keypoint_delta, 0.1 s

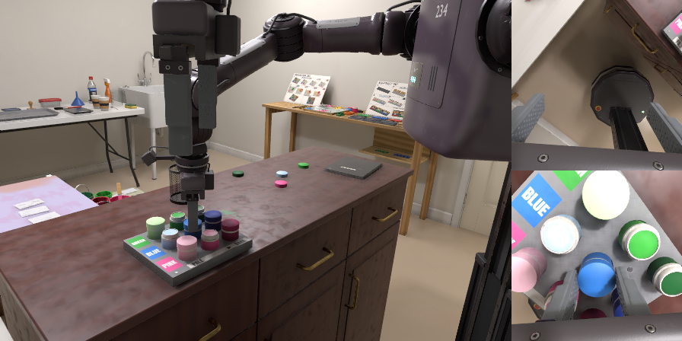R -126 369 737, -1 100 0, -18 0 98, 39. L -61 87 392, 0 100 0, 8 0 100, 110. Base. Camera 429, 1 32 95, 100 -3 0

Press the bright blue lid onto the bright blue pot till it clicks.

R499493501499500509503500490 L498501500500499500500499500 B500500500
